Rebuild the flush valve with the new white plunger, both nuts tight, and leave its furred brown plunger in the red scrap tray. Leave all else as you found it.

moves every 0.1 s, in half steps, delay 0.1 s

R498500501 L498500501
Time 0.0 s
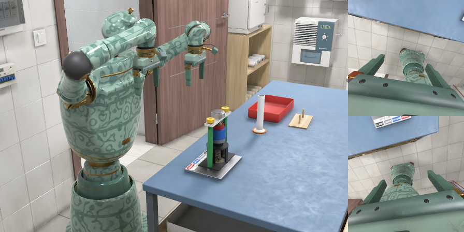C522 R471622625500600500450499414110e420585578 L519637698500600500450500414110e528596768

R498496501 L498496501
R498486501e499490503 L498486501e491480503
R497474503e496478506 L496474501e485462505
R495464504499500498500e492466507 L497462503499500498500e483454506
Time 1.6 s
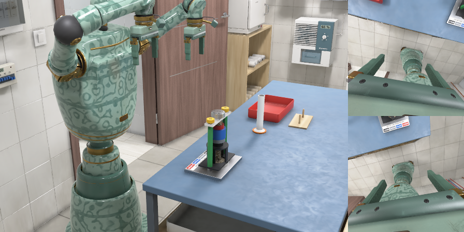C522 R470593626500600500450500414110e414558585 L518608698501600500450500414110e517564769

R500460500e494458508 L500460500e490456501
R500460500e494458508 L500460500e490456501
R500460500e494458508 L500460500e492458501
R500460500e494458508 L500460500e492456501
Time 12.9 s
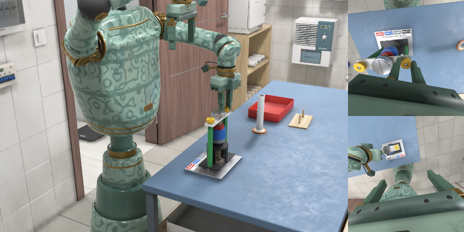C522 R503572584500600500450500414110e443533547 L542636609500600500567500575027e549592680

L500498500500382500500
L500498500500382500500e504472501
L500498500500382500500
L503498501500382500500
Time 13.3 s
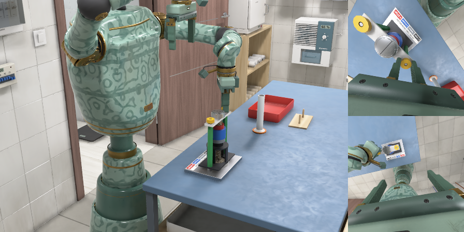C522 R503572584500600500450500414110e443533547 L542636609501600500484501599027e550585680

L503498501500380500500
L503498501500380500500
L501498502500382500500
L501498502500382500500
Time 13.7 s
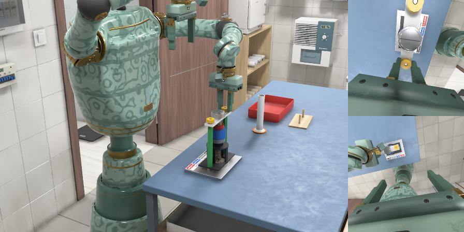C522 R503572584500600500450500414110e443533547 L542636609501600500413501549027e551577680

L501498502500382500500
L501498502500382500500
L501498502500382500500
L501498502500382500500
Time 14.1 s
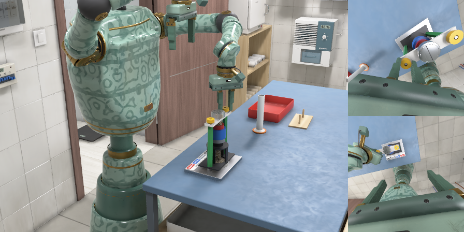C522 R503572584500600500450500414110e443533547 L542636609501600500407501464027e550570679

L501498502500382500500
L501498502500380500500
L499498503500382500500
L499496503500390500500
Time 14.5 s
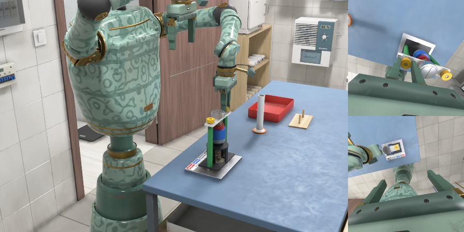C522 R503572584500600500450500414110e443533547 L542636609500600500470500405027e548562678

L499496503500432500500
L501498502500476500500
L500498500500496500500
hold
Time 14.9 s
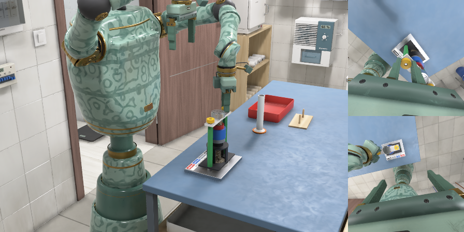C522 R503572584500600500450500414110e443533547 L542636609500600500511500401027e546557677

L500498500500508500511
L498498501500550500500
L498498501500594500500
L499500503500614500500
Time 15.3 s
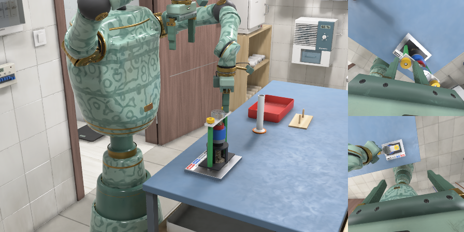C522 R503572584500600500450500414110e443533547 L542636609500600500486500401038e547559677

L501500502500616500500
L500500500500616500500
L498500501500616500500
L498500501500618500500
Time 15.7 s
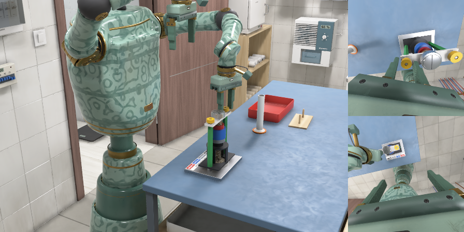C522 R503572584500600500450500414110e443533547 L542636609500600500415500447038e549567679

L500500500500618500500
L500500500500616500500
L498500501499616498500
L498500501499618498500
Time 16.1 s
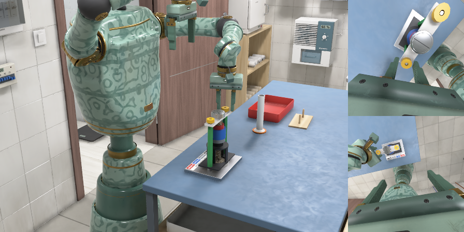C522 R503572584500600500450500414110e443533547 L543636609500600500405500532038e551575680

L498498501500618500500
L500498500500616500500
L500500500500616500500
L498500501500618500500
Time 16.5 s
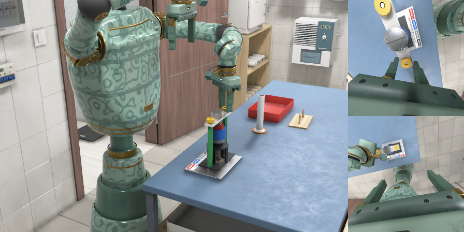C522 R503572584500600500450500414110e443533547 L543636609500600500464500593038e551582680

L498500501499618498500
L498500501499616498500
L498500501500616500500
L500500500500618500500
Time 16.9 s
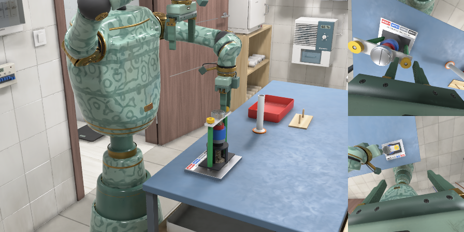C522 R503572584500600500450500414110e443533547 L543636609500600500549500587038e550589680

L500500500500618500500
L499500503499616498500
L499500503499608498500e487534494
L500500500500568500500
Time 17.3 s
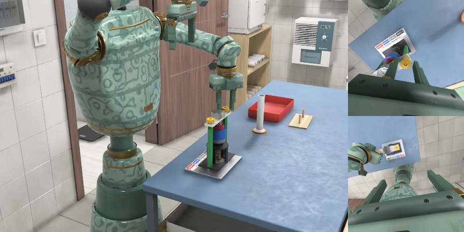C522 R503572584500600500450500414110e443533547 L543636609501600500598499518038e548595679

L500500500500524500500
hold
L500498500500500500500
hold
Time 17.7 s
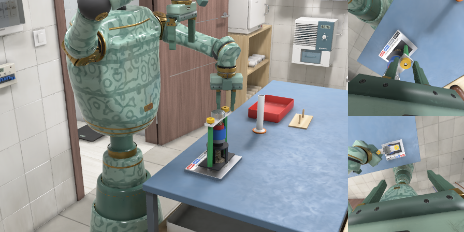C522 R503572584500600500450500414110e443533547 L543636609501600500600499498038e547598679

hold
L498500501500450500462
L498500501500400500500
L501498502500382500500
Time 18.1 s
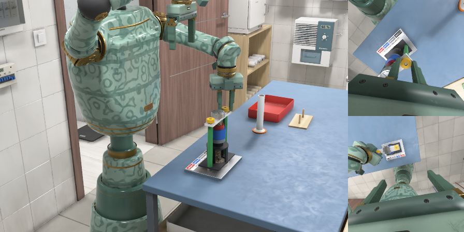C522 R503572584500600500450500414110e443533547 L542636609500600500597500523027e547597679

L501498502500382500500
L501498502500382500500
L501498502500380500500e507470502
L501498502500380500500
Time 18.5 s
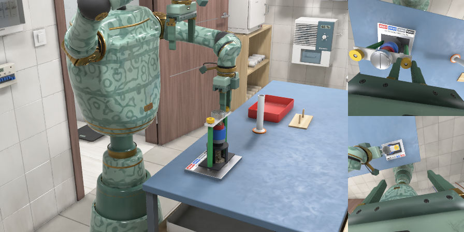C522 R503572584500600500450500414110e443533547 L542636609500600500544500590027e549589680

L501498502500382500500
L501498502500382500500
L501498502500382500500
L501498502500382500500
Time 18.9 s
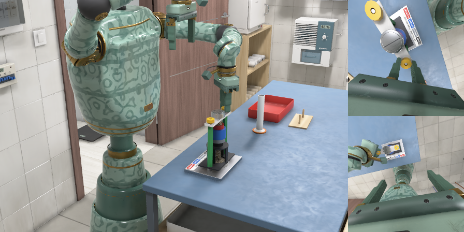C522 R503572584500600500450500414110e443533547 L542636609501600500458501591027e550582680

L501498502500382500500
L501498502500382500500
L500498500500380500500
L500496500500380500500
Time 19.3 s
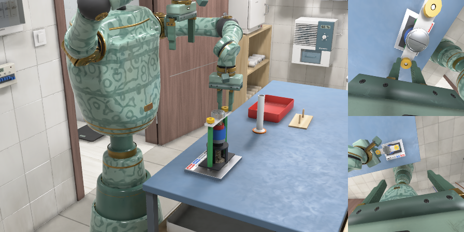C522 R503572584500600500450500414110e443533547 L542636609500600500403501524027e551575680

L501496502500382500500
L501496502500382500500
L501496502498382501500
L501496502498382501500
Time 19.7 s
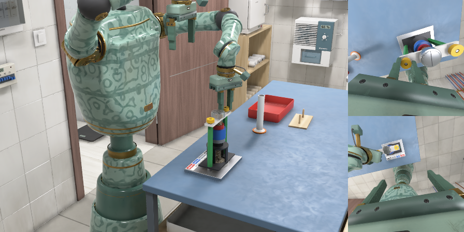C522 R503572584500600500450500414110e443533547 L542636609500600500420500440027e549567679

L501496502500382500500
L500496500500380500500
L500496500500382500500
L501496502500382500500
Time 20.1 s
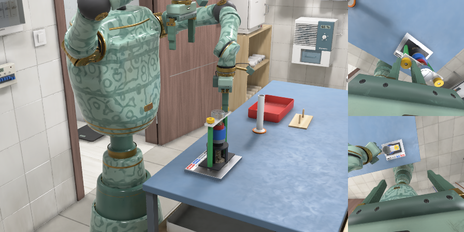C522 R503572584500600500450500414110e443533547 L542636609500600500497500400027e547559677

L503496501500390500500
L503496501500430500500
hold
L503496501499496498500
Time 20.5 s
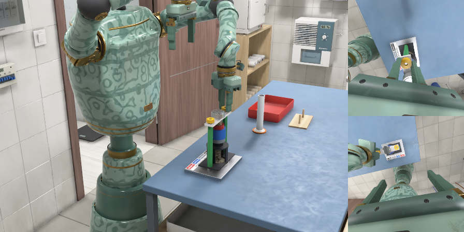C522 R503572584500600500450500414110e443533547 L542636609500600500557500418027e544553675

hold
hold
L501498502500500500500
hold
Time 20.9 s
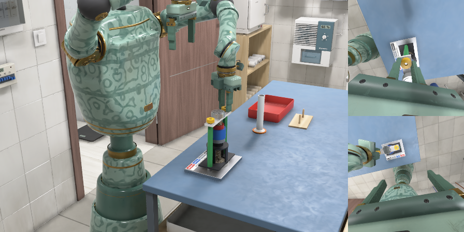C522 R503572584500600500450500414110e443533547 L542636609500600500558500418027e544552675

hold
hold
L501500502500500500500
hold
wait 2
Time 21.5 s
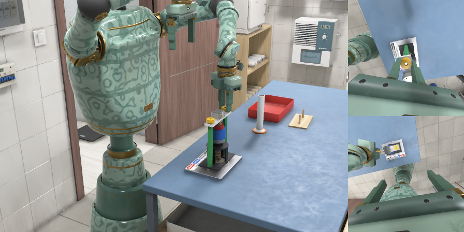C522 R503572584500600500450500414110e443533547 L542636609500600500559500419027e544552675

L501498502500512500511
L501498502499554498500
L500498500499596498500
L500498500500616500500
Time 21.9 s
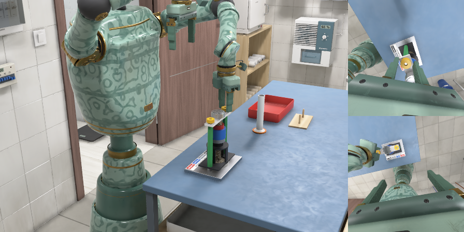C522 R503572584500600500450500414110e443533547 L542636609501600500535500406038e545554676

L500498500500620500500
L500500500500618500500
L498500501500618500500
L498500501502618499500
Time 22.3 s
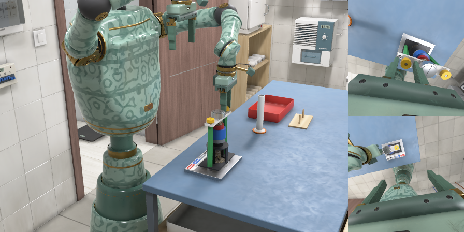C522 R503572584500600500450500414110e443533547 L543635609500600499449500414038e548562678

L498500501502618499500
L500500500500618500500
L500500500500618500500
L499500503500618500500
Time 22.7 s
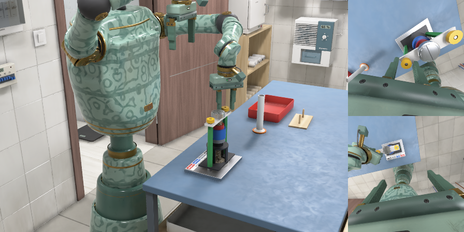C522 R503572584500600500450500414110e443533547 L543635609500600500401500485038e550570680

L498500501500618500500
L498500501500618500500
L498500501500618500500
L500498500499618498500
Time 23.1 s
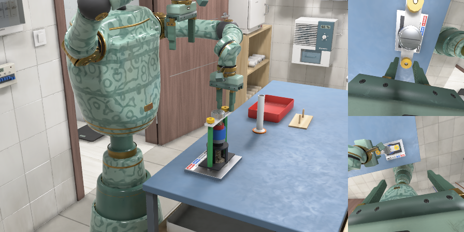C522 R503572584500600500450500414110e443533547 L543635609500600500426500567038e551578680

L500500500499618498500
L498500501500620500500
L498500501500620500500
L500500500500618500500
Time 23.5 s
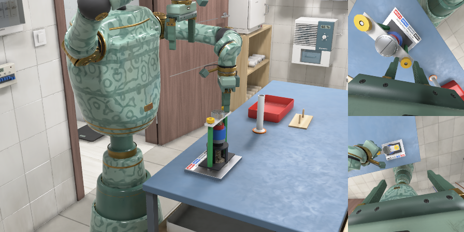C522 R503572584500600500450500414110e443533547 L543635609500600500506500600038e550585680

L500500500500618500500
L498498501500618500500
L498500501500618500500
L498500501499618498500
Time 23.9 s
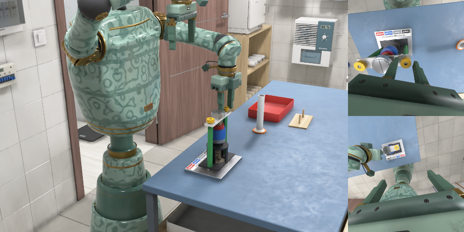C522 R503572584500600500450500414110e443533547 L543635609500600500581500558038e549592679

L500500500500610500500
L500500500500568500500
L499500503500524500500
hold
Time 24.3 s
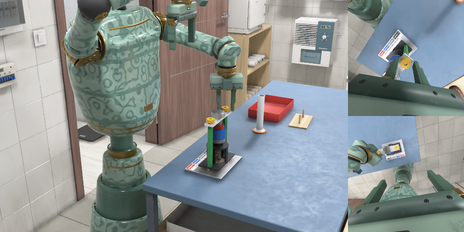C522 R503572584500600500450500414110e443533547 L543636609501600500600499498038e547597678

hold
L500498500
hold
L500500500500474500462
L498500501500426500500e505486503
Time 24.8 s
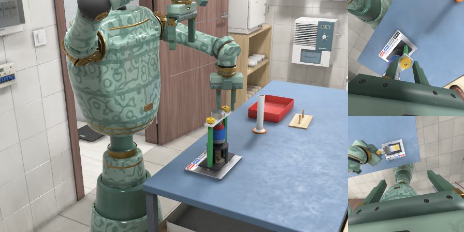C522 R503572584500600500450500414110e443533547 L543635609501600500600499500037e547597678

L500498500499392498500
L500498500500382500500
L500498500500382500500
L500498500500382500500
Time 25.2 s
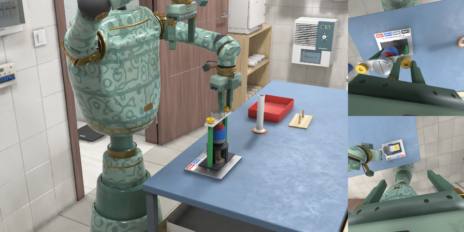C522 R503572584500600500450500414110e443533547 L542635609500600500571500570026e548592679

L500498500500382500500
L500498500500380500500
L500498500500382500500e504470499
L500498500500382500500
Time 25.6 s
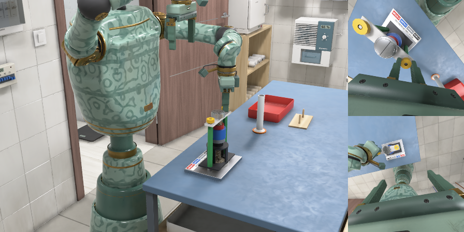C522 R503572584500600500450500414110e443533547 L542635609500600500490500599026e550584680

L500498500500382500500
L500498500500382500500
L500498500500382500500
L500498500500380500500
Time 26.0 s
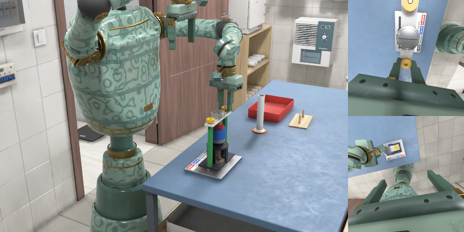C522 R503572584500600500450500414110e443533547 L542635609500600500416500555026e551577680

L500498500500382500500
L500498500500382500500
L500496500500382500500
L500496500500382500500
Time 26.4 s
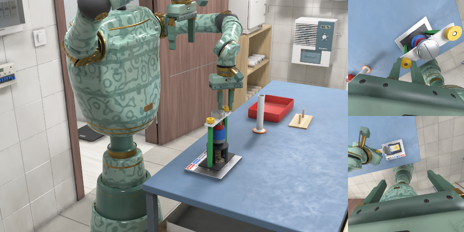C522 R503572584500600500450500414110e443533547 L542635609500600500405500469026e550570679

L500496500500382500500
L500496500500380500500
L499496498498382501500
L499496498498382501500
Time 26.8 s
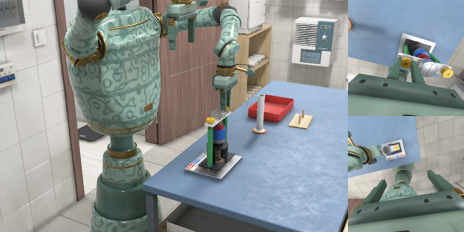C522 R503572584500600500450500414110e443533547 L542635609500600500464500407026e548562678

L499496498500382500500
L499496498500382500500
L499496498497408499500
L499496498499456498500
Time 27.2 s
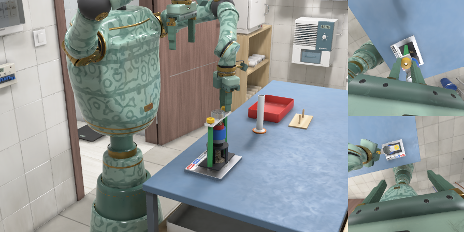C522 R503572584500600500450500414110e443533547 L542635609500600500548500412026e545554675

L499496498500488500500
hold
hold
L499496498500552500512
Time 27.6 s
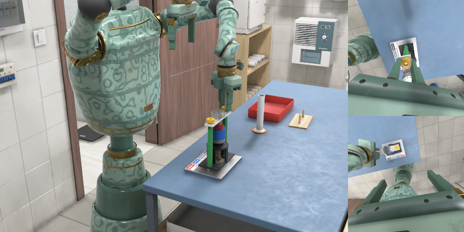C522 R503572584500600500450500414110e443533547 L542635609500600500558500418025e543552675

L499496498500600500500
L500498500500618500500
L501502502500620500500
L501502502500620500500
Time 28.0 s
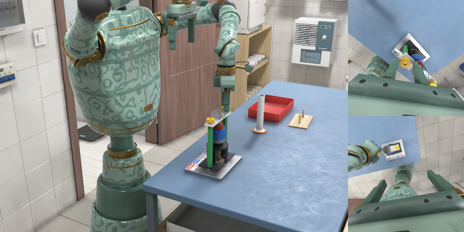C522 R503572584500600500450500414110e443533547 L542635609500600500492500400038e546558677

L498500501500620500500
L498500501500618500500
L498500501500618500500
L499500503500618500500
